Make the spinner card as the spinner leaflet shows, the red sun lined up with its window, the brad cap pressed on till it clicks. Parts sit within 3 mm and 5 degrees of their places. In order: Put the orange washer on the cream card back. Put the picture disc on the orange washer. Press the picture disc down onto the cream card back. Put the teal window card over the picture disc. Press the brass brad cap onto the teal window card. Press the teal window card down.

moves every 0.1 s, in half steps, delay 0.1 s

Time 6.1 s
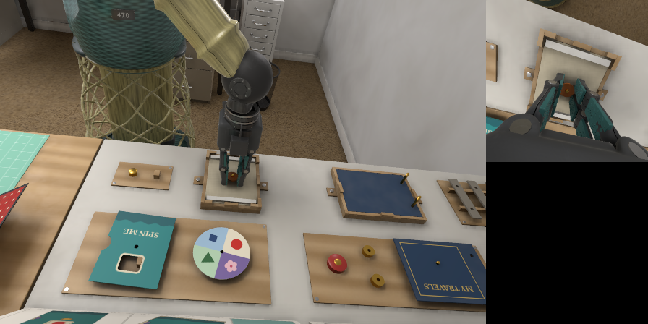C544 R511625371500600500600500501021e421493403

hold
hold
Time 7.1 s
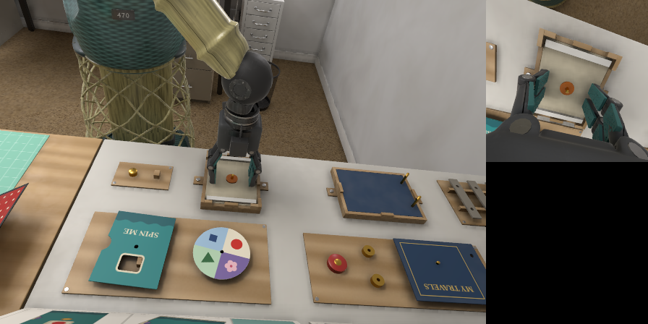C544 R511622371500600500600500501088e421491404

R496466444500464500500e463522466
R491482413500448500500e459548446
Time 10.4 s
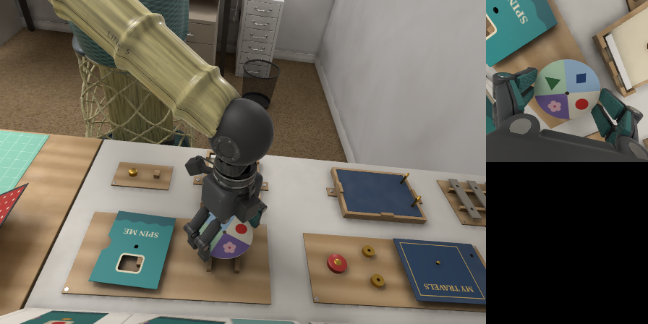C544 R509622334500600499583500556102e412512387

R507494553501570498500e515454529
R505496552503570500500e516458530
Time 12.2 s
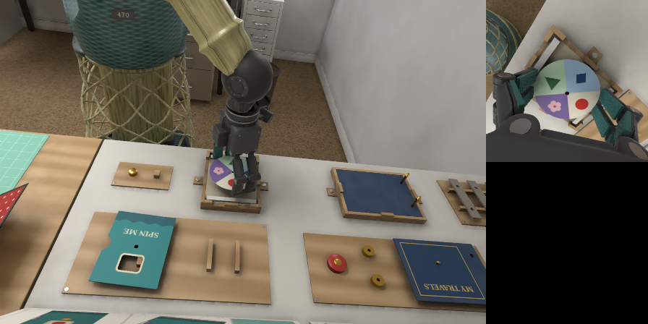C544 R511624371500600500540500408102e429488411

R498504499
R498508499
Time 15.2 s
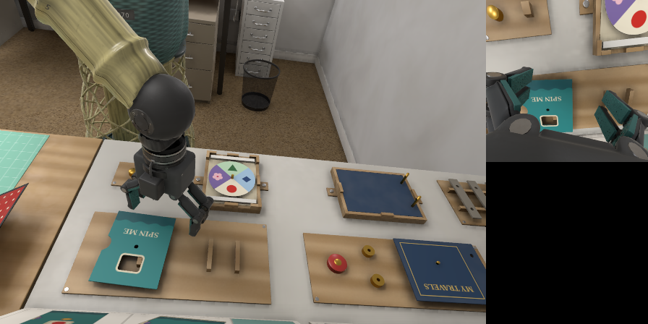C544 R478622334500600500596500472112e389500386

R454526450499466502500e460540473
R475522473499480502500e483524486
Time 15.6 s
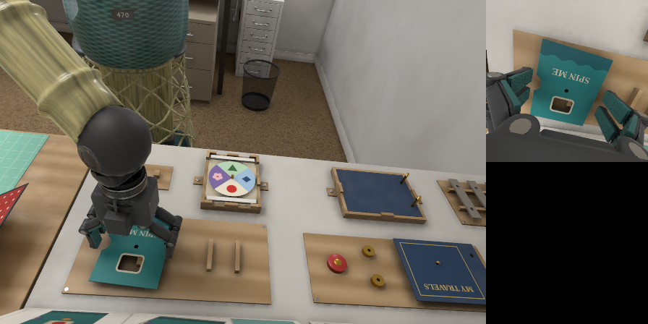C544 R470627325500600501600500494112e383507382

hold
hold
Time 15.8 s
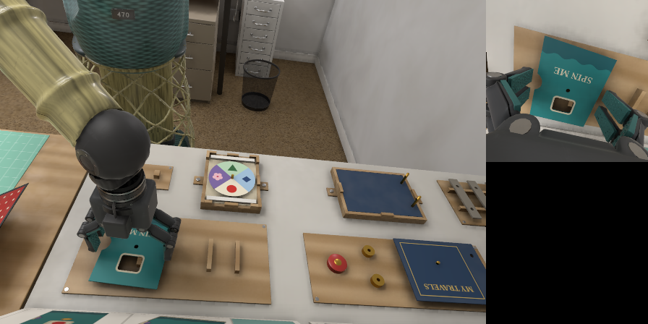C544 R469627325500600500600500494112e383506382

hold
hold
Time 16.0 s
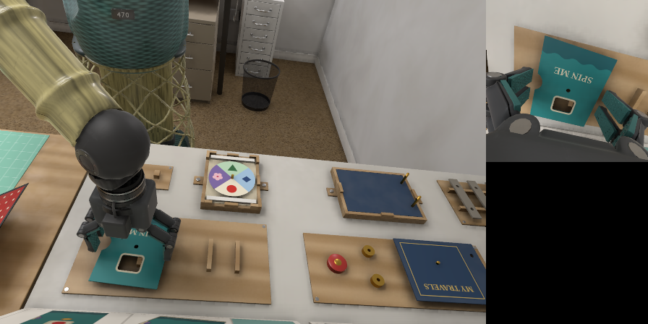C544 R469627325500600500600500494112e383506382

R502498501
hold
hold
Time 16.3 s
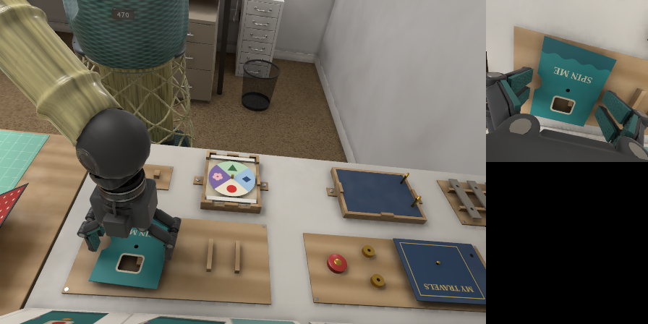C544 R470626325500600500600500494112e383506382

hold
R502508501
R503516500
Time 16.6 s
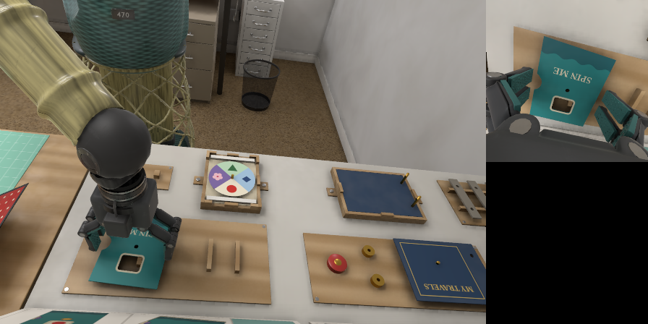C544 R470626325500600500600500494112e384506382

R503518500
R500514500
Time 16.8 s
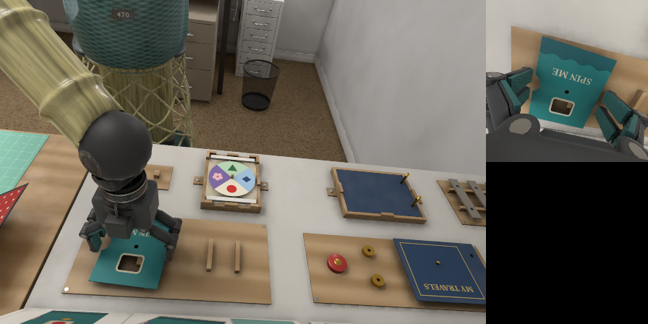C544 R470629325500600500600500494112e385508382

hold
R500502500
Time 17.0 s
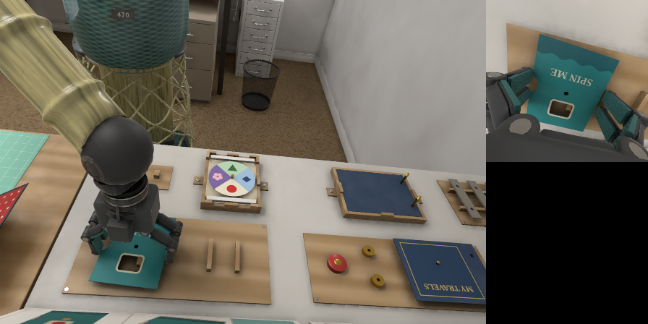C544 R470630325500600500600500494112e385508382

R500502500500500500493
hold
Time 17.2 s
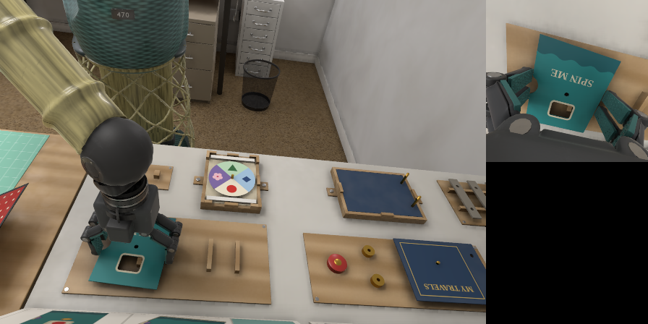C544 R470630325500600500600500494112e385508382

hold
hold
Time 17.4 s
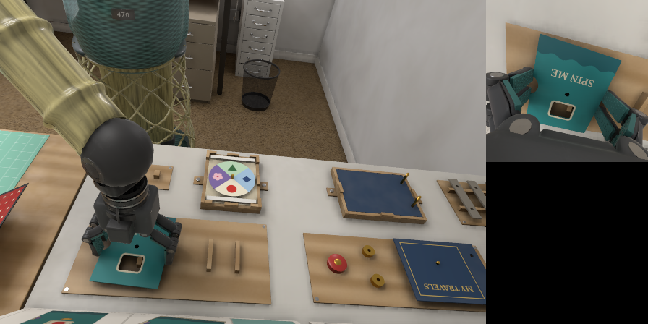C544 R470630325500600500600500494110e385508382

R500496500
R500480500
R506464505
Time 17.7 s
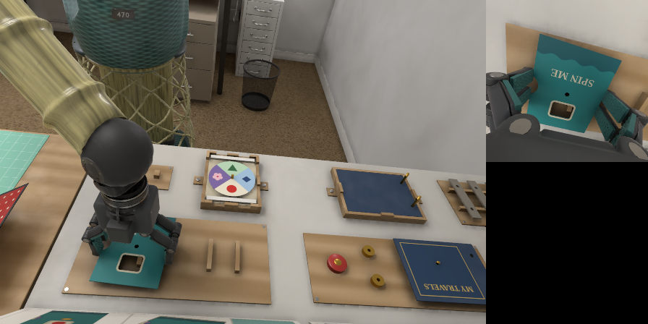C544 R470630325500600500600500494110e385507382

R528462529e507476514
R552468556500498500500e525474517
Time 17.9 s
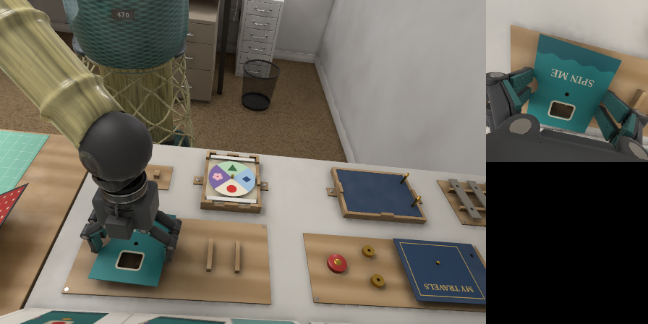C544 R471625326500600500600500494110e385505383

R569480570500496500500e543474521
R575488575500496500500e551478520
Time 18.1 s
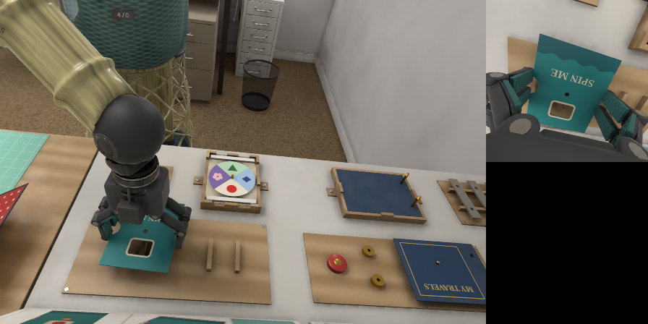C544 R477622333500600500600500495110e389501386

R575496578500496500500e554484520
R577498579500496500500e555486521
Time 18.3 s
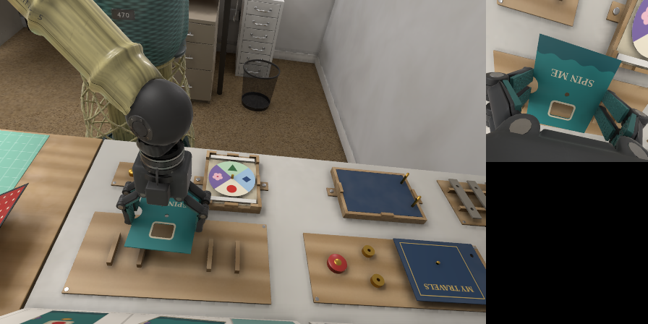C544 R485621341500600500600500496110e395499388

R577500579500496500500e557490523
R575502578500496500500e557492523
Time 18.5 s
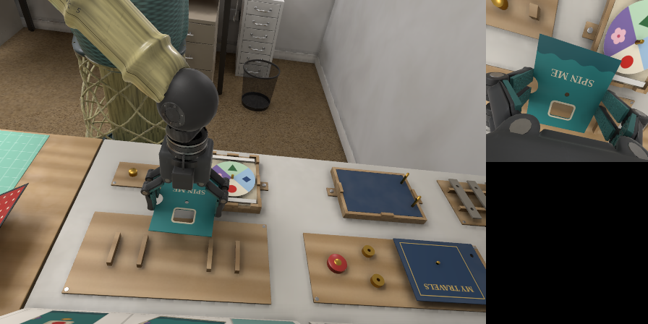C544 R493622350500600499600500497110e402498391

R574504577501496498500
R569510570501496498500
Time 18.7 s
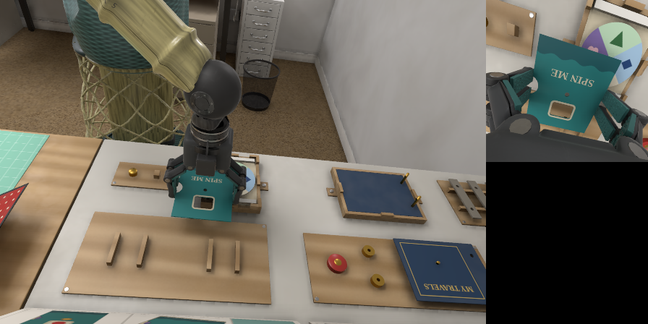C544 R501622358500600499600500499110e408498393

R552514553
R534516534
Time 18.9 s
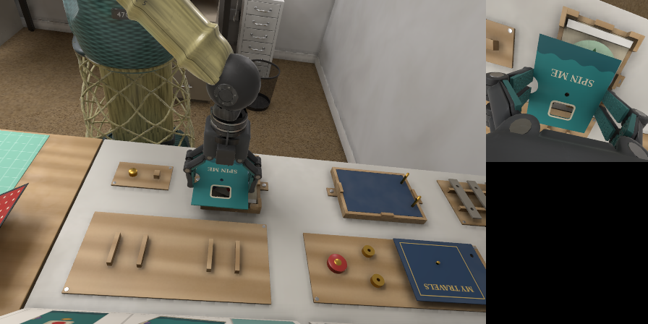C544 R508623365500600500600500500110e414498396

R515510516
R503504505
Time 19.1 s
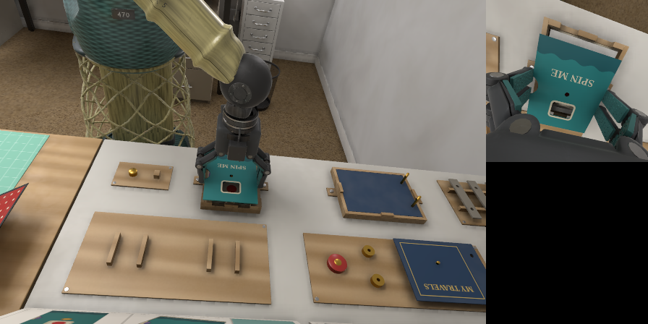C544 R511625368500600500600500500110e416498396

hold
hold
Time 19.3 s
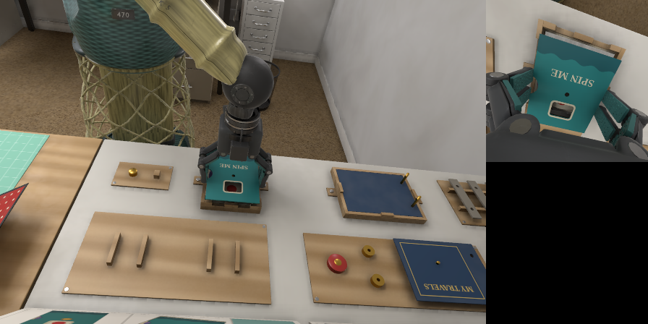C544 R511625368500600500600500500110e416498396

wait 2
R498500499
hold
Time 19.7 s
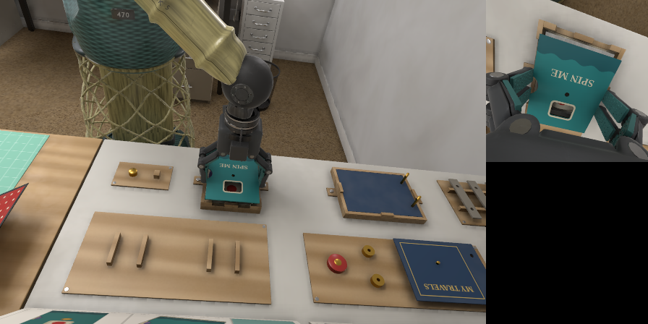C544 R511625368500600500600500500110e416498396

hold
hold
R500500503
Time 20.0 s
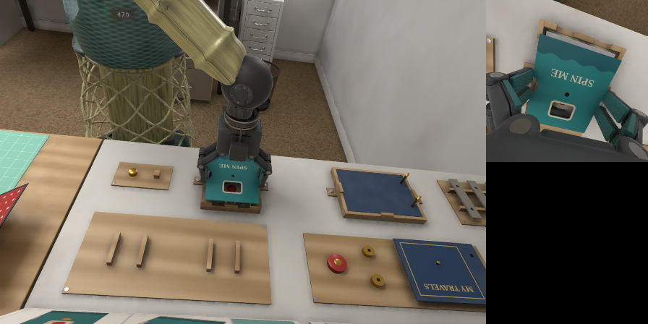C544 R511625368500600500600500500110e416498396

R499502507
R501504511500500497500
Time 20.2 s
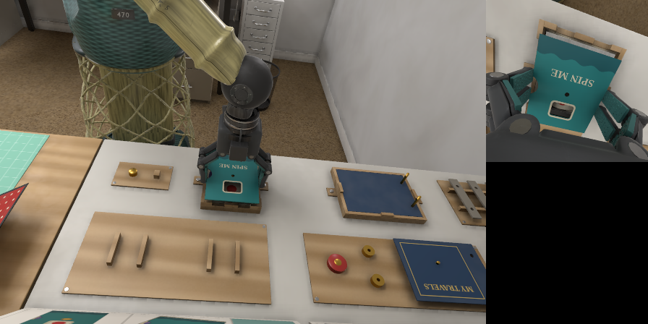C544 R511625369500600500600500500110e416498396

R501504511e491500498
R499504510500500497500
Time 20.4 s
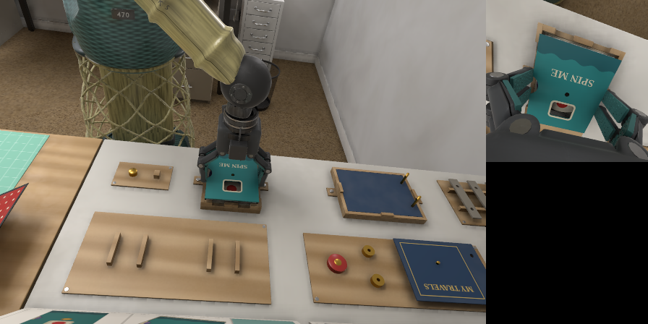C544 R511626370501600500600499500110e415498396

R500506506503500497500
R500508503504500498500
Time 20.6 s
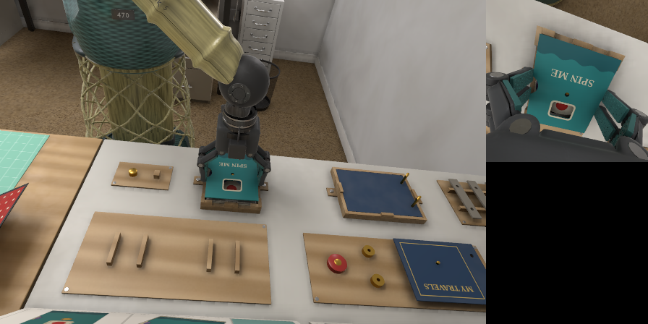C544 R511626371503600500600497500110e414498396

R500508500
R500506500
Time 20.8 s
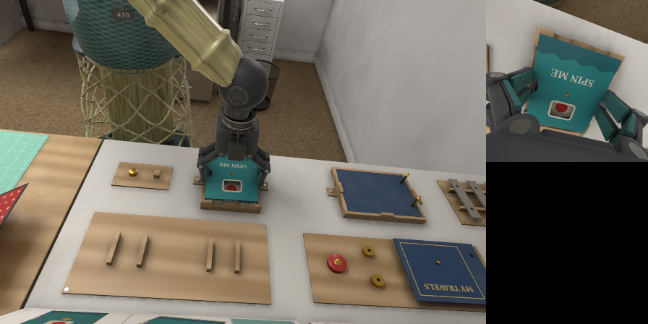C544 R511627371503600502600497500110e414500395

R501502498
R501502498
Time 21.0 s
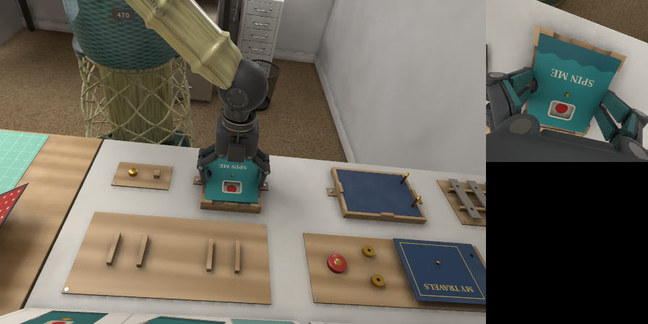C544 R511628371503600502600497500110e414500395

R501502498497500500500
R500502500
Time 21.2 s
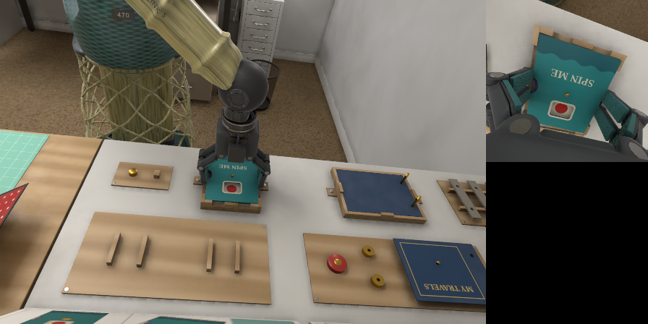C544 R511628371503600501600497500110e415500395

R496500502497500500500
hold
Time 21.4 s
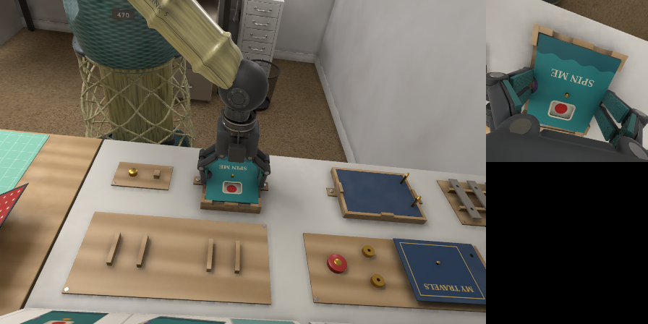C544 R511628371502600500600498500110e415499396

hold
R497502500499500502510
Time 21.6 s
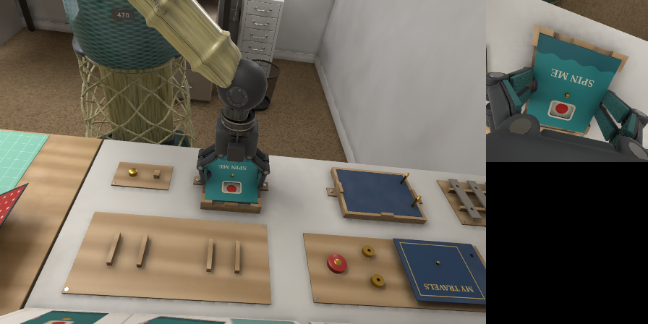C544 R511628371503600500600497500110e415499396

hold
R499500502500500500500
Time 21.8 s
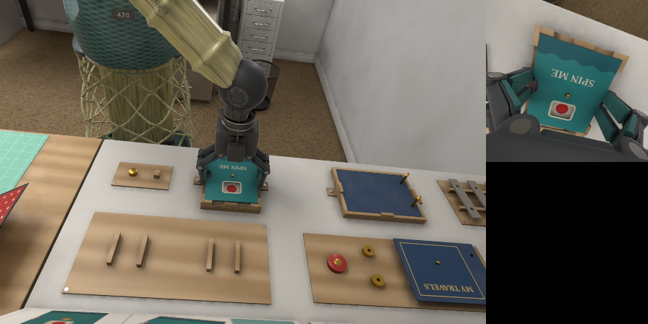C544 R511628371502600499600498500112e416499396

hold
R502500501
hold
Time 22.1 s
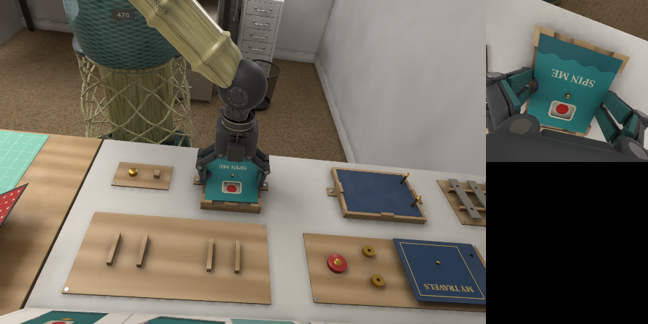C544 R511628371502600499600498500112e415499396

hold
R500482500
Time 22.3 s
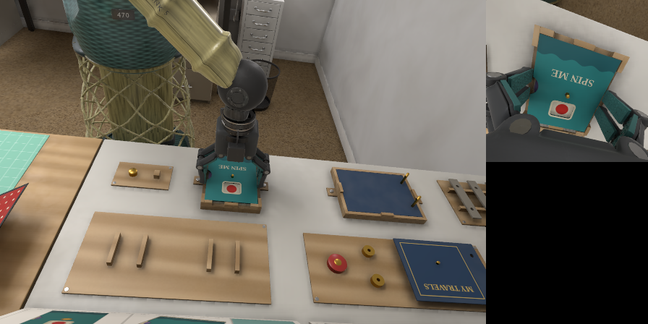C544 R511628371502600499600498500112e416499396

R494466500
R467458501e462470501
